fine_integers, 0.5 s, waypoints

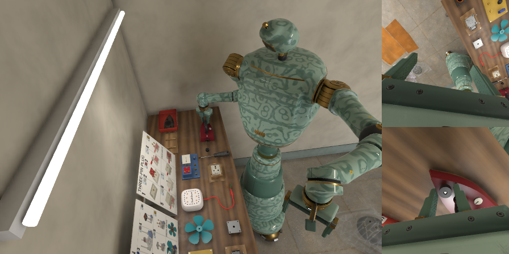R 35 -479 906, -2 0 -100, -15 99 0, 33. L 549 364 1314, 0 0 -100, 0 -100 0, 110. Base. Camera 969 378 2037, -50 -54 -68, -66 74 -11
3483,-47877,90583,2288,-31161,17,3346,54871,36446,131370,-31415,-4,-28,11000,0,0,0

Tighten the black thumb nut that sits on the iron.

3457,-47958,90621,18499,-25248,-61,3346,54828,36431,131401,-31414,-2,-31,11000,-2,7,-1
